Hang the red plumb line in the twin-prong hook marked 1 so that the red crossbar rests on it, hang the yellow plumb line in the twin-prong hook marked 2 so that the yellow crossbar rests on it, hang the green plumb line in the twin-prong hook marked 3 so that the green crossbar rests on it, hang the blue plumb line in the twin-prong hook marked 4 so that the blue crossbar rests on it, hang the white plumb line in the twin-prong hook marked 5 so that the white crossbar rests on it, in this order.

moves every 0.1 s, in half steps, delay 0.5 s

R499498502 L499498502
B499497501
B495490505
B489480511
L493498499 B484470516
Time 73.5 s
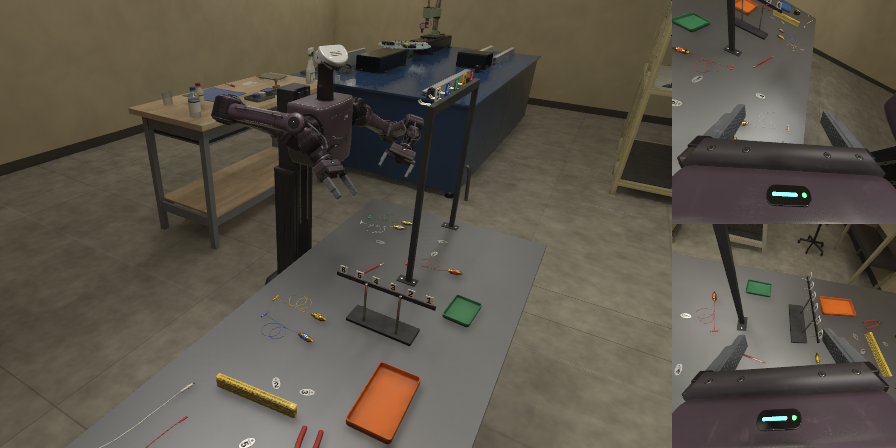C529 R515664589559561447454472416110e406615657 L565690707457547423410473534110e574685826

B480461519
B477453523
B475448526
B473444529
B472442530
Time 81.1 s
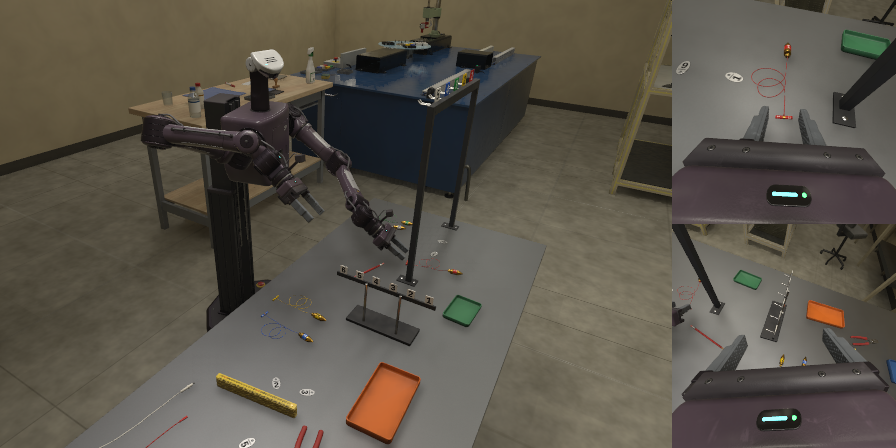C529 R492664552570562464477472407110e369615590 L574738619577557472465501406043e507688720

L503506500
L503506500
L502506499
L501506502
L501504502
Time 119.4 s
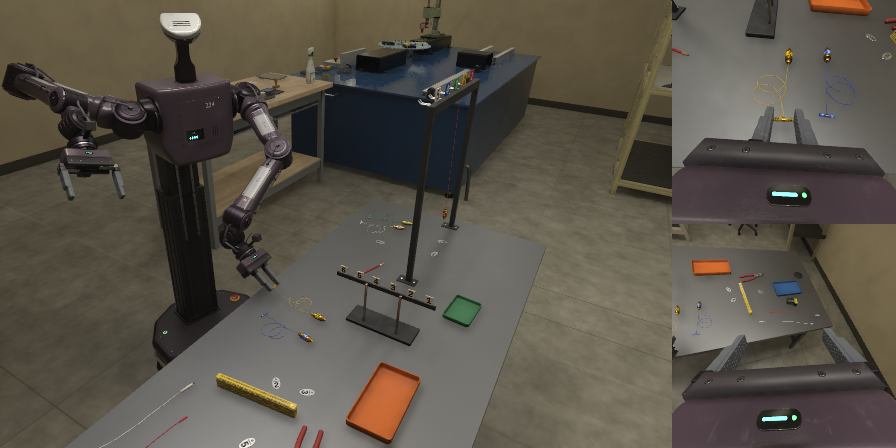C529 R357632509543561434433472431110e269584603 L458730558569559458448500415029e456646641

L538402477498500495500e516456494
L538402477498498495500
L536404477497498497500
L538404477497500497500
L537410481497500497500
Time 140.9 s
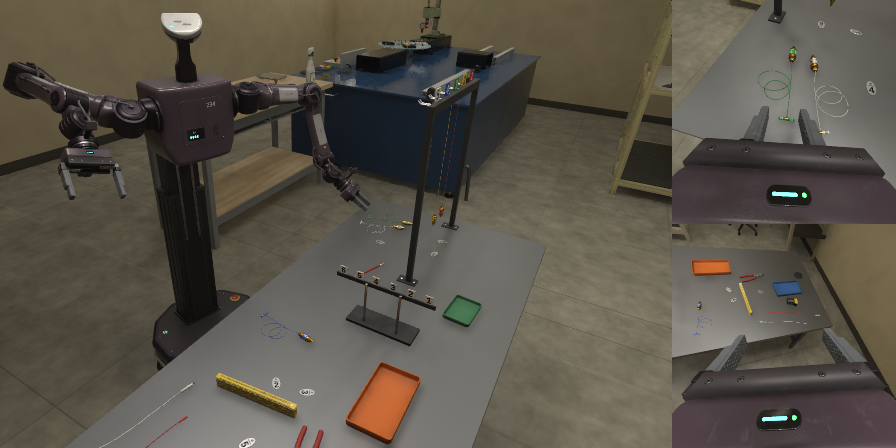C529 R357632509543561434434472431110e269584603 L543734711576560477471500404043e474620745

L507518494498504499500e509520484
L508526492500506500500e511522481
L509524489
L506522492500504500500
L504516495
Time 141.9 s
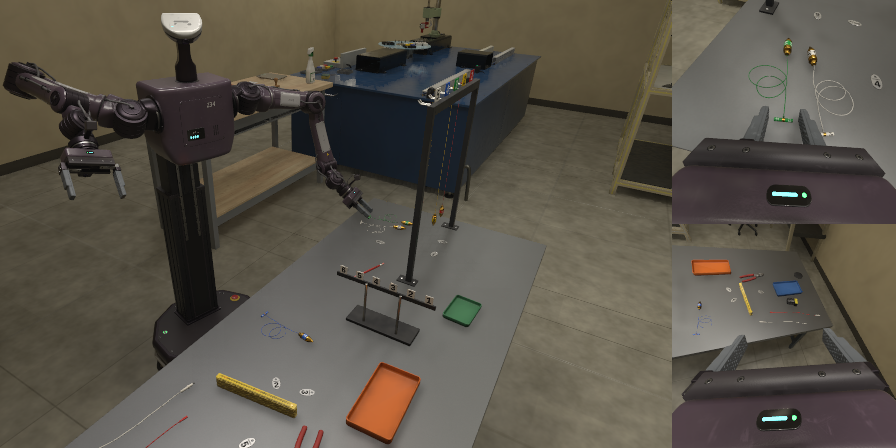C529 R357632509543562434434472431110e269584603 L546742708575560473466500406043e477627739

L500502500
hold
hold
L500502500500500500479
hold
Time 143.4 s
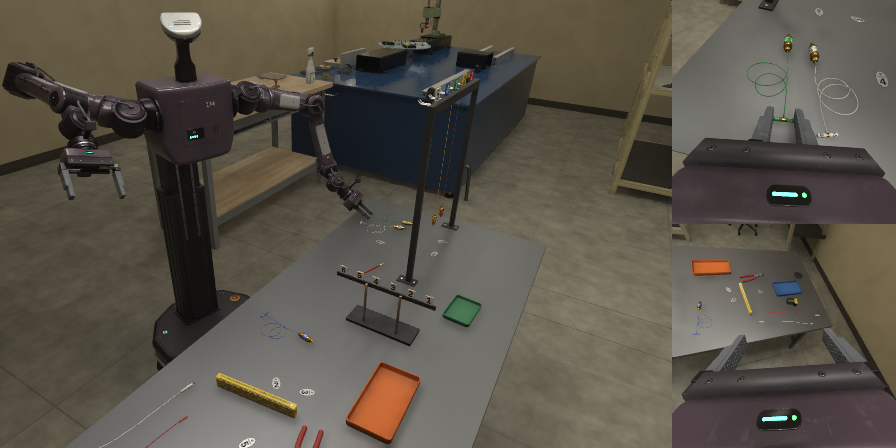C529 R357632509543561434433472431110e269583603 L547744708576560473466500406029e477630737

L500502500500500500500
hold
hold
hold
hold
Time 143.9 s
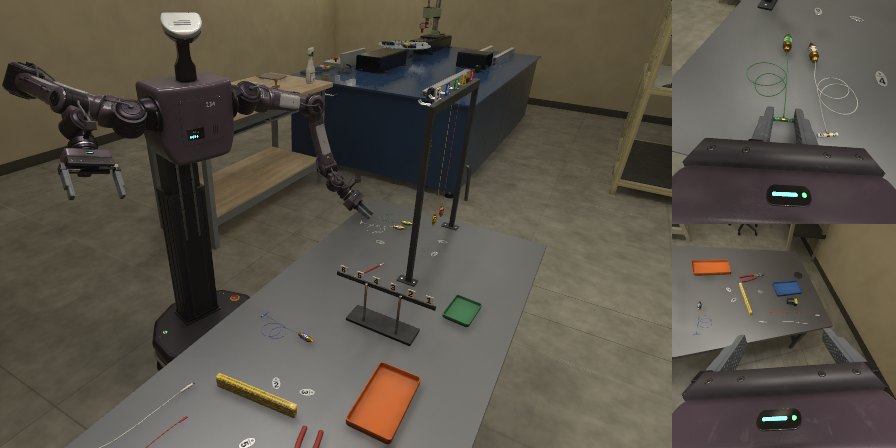C529 R357632509543561434434472431110e269583603 L547744708575560472466500406029e477629737

hold
hold
L497498501
L495490502
L489470504
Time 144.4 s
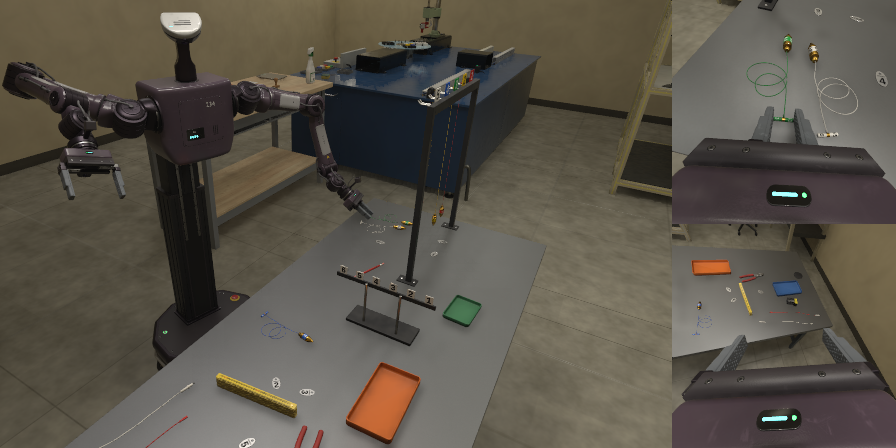C529 R357632509543561434433472431110e269583603 L547744708575560473466500406029e477630737

L487448505
L492430503
L505418498499502497500
L523408493
L534406487497502497500
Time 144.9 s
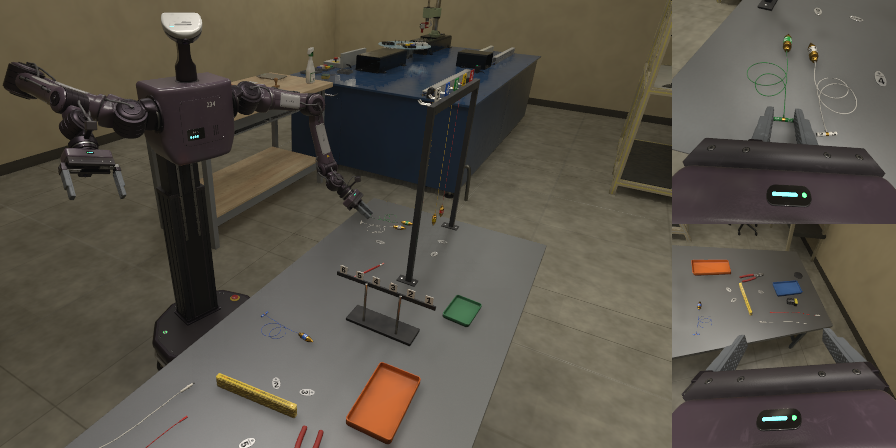C529 R357632509543562434434472431110e269583603 L546743708575560472466500406029e477629738

L539404484497504497500
L541402485498504495500
L541402485
L540402483499504497500
L539402484497504497500
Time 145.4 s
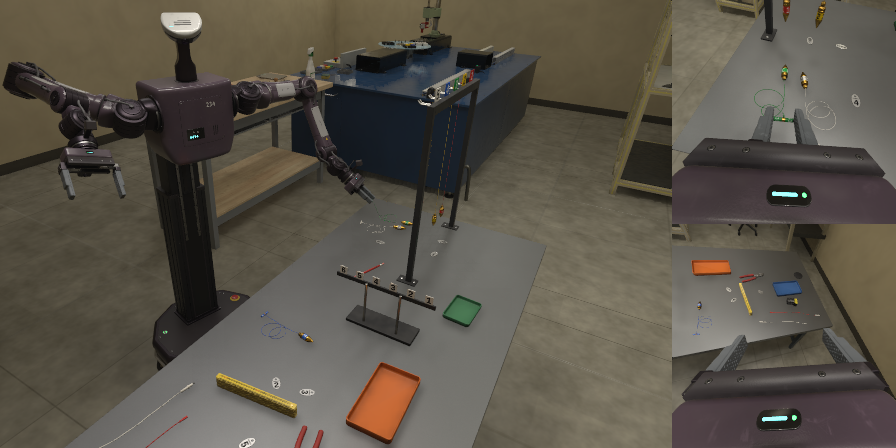C529 R357632509543561434433472431110e269583603 L548722707576559472465500406029e469616750

L539402484498504495500
L539402484
L539402484497502497500
L541402485497502497500
L541402485498504495500e505510498
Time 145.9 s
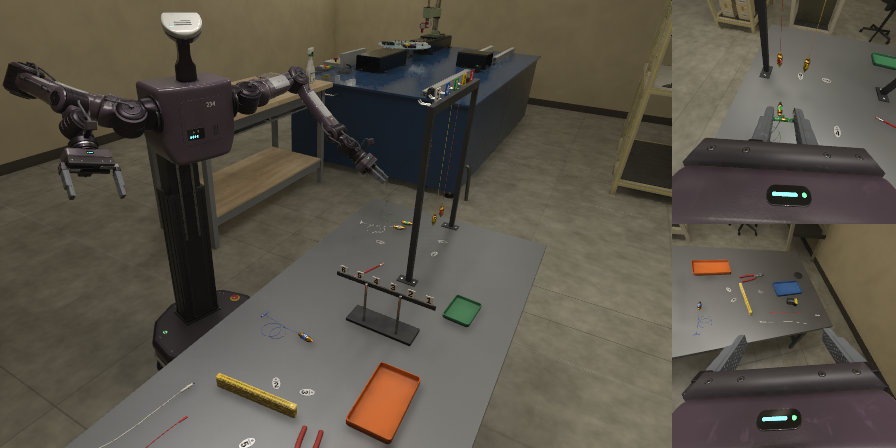C529 R357632509543561434434472431110e269583603 L561693702577555468462499408029e458608759

L540402483
L540402483498502495500
L539402484
L539402484500504496500
L539402484498504495500
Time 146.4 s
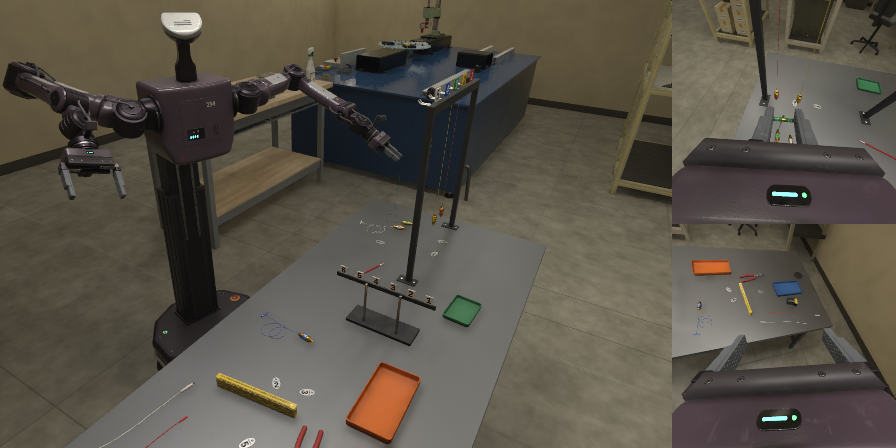C529 R357632509543561434434472431110e269583603 L572669699578552465459499409029e456606760

L538402484497502497500
L534404487499502497500
L526406490499502497500
L511414494499502497500
L498424499499502497500
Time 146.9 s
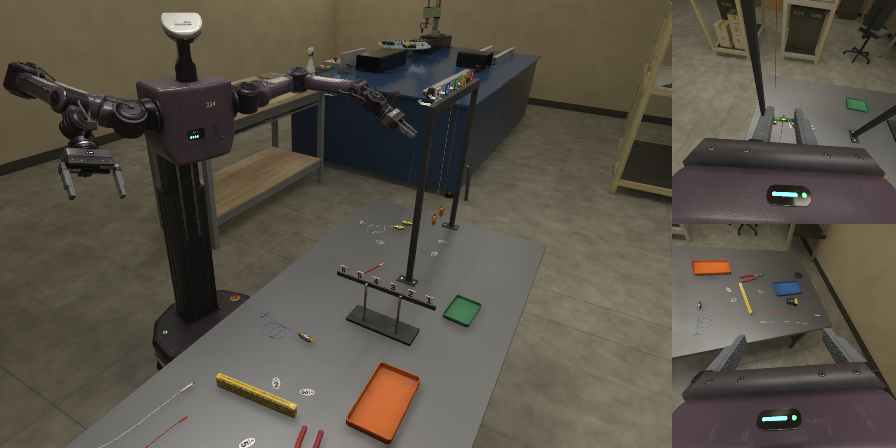C529 R357632509543561434434472431110e269583603 L583643694579549462456500410029e461609757

L490438502499500497500
L486448503
L488454502
L490460498
L495466487500502500500
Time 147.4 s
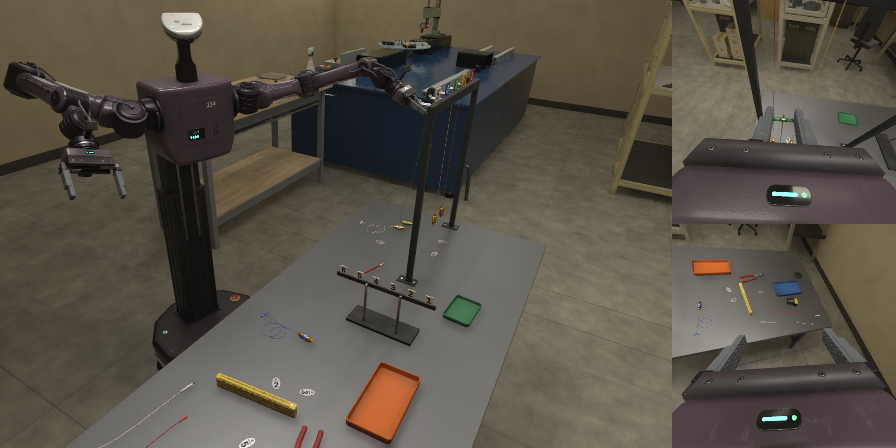C529 R357632509543562434434472431110e269583603 L590617691579546459454499411029e472611747

L500464476
L504460460
L505452452501502498500
L505450448e529480447
L503452447e526472450
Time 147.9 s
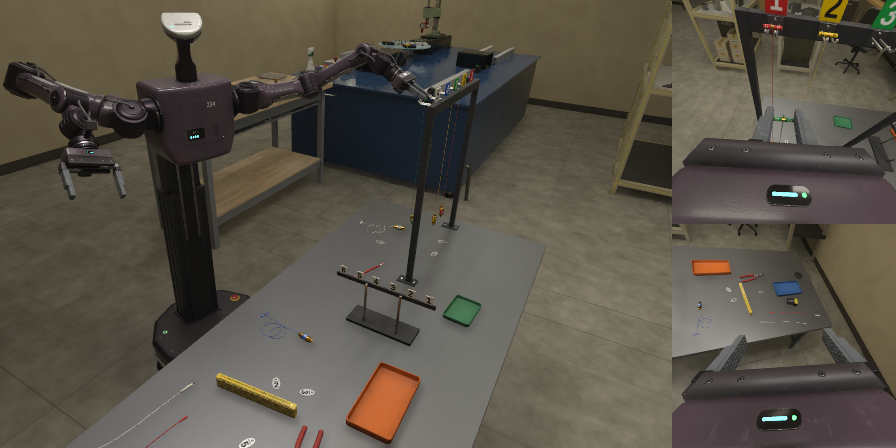C529 R357632509543561434434472431110e269583603 L588606691579546459454500411029e474611745

L496454450498500499500
L488460451498502499500
L480468456
L474474458501502498500
L475480457
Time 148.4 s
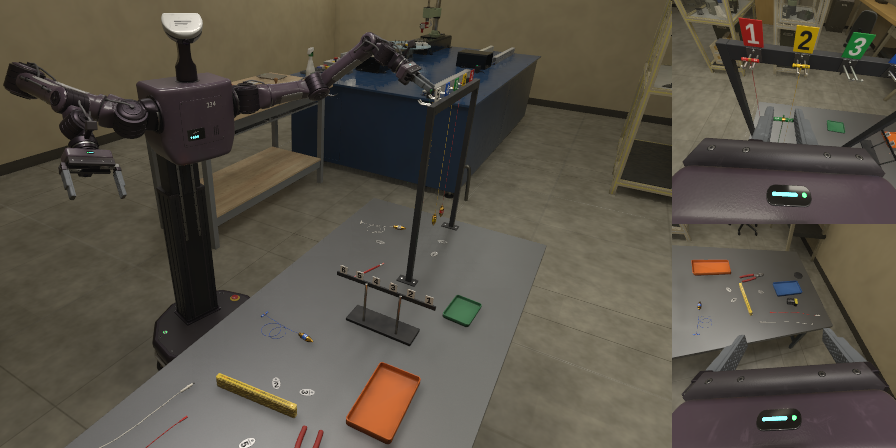C529 R357632509543562434434472431110e269584603 L591595679578546458453500412029e482609733

L478486456498502499500
L482494455498502499500
L488498453
L495498456500502500500
L499498462
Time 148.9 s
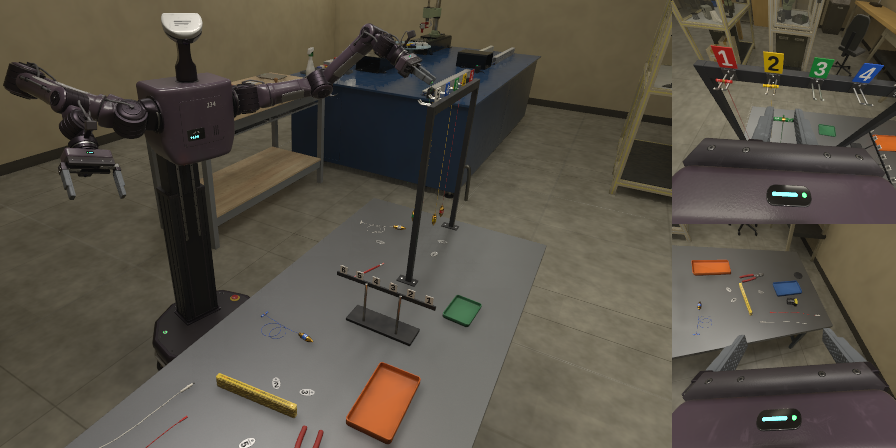C529 R357632509543561434434472431110e269584603 L587586665578545457451500413029e486605723

L500498474500502500500
L500496485
L500496496
hold
hold
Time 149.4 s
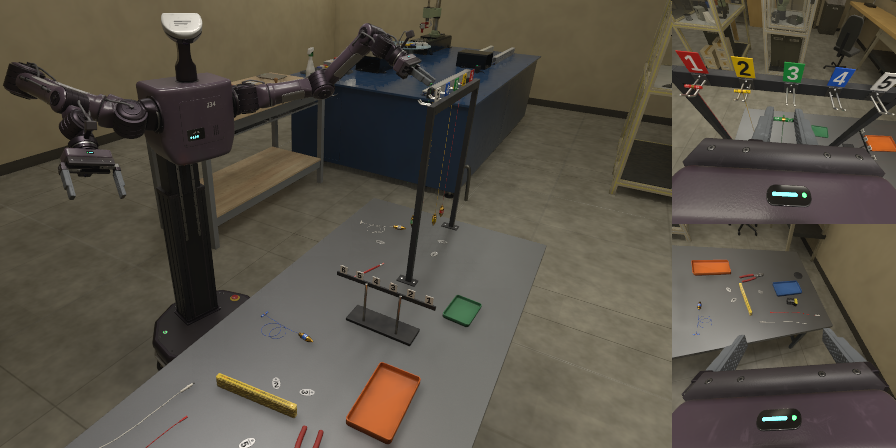C529 R357632509543562434434472431110e269584603 L585586653577545455450499413029e488604718

hold
hold
hold
hold
L500496500
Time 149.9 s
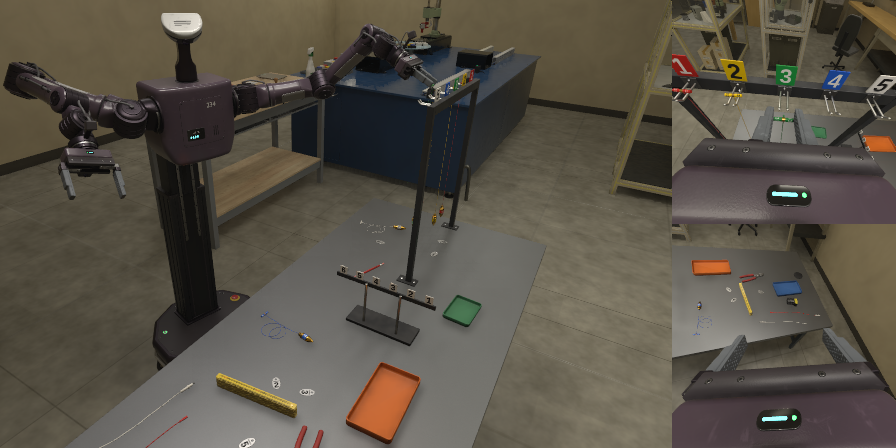C529 R357632509543561434434472431110e269584603 L585586651577545455450499414029e488603716

L503496497
L507496494
L509498493499500497500
L509498493
L509498495
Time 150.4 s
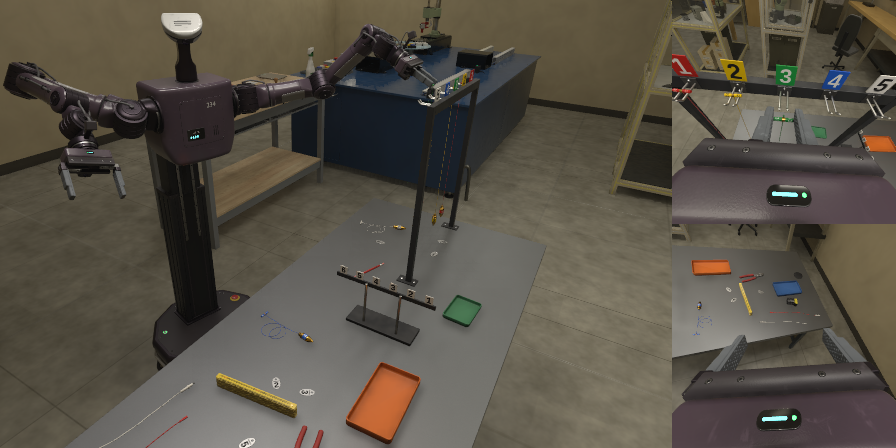C529 R357632509543561434434472431110e269584603 L586586651577545455450499414029e488603716

L509496495
L509498493501500498500
L509500493
L509502493
L509504493
